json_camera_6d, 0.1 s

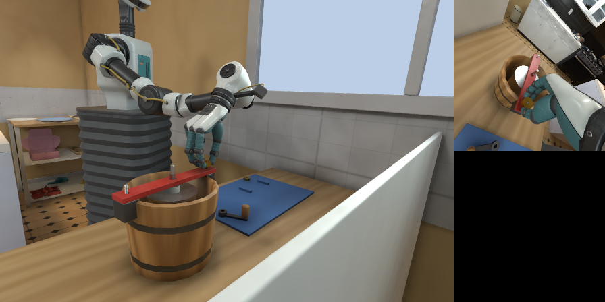R -51 24 605, -4 97 23, -68 14 -72, 21, tips 15 28 125, 24 63 125, 6 64 125, -10 43 56, -22 42 51. Base. Camera 366, 4 -97 -23
{"arm": {"position": [-0.051, 0.024, 0.605], "rotation": [0.736, 0.189, -0.650, -0.675, 0.142, -0.724], "gripper": 0.021, "thumb": [0.015, 0.028, 0.125], "index": [0.024, 0.063, 0.125], "middle": [0.006, 0.064, 0.125], "ring": [-0.010, 0.043, 0.056], "little": [-0.022, 0.042, 0.051]}, "base": [0.000, 0.000, 0.000]}

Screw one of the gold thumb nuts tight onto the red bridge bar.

{"arm": {"position": [-0.051, 0.022, 0.605], "rotation": [0.923, 0.130, -0.363, -0.383, 0.199, -0.902], "gripper": 0.020, "thumb": [0.014, 0.027, 0.125], "index": [0.024, 0.064, 0.125], "middle": [0.006, 0.065, 0.125], "ring": [-0.011, 0.043, 0.056], "little": [-0.022, 0.042, 0.051]}, "base": [0.000, 0.000, 0.000]}
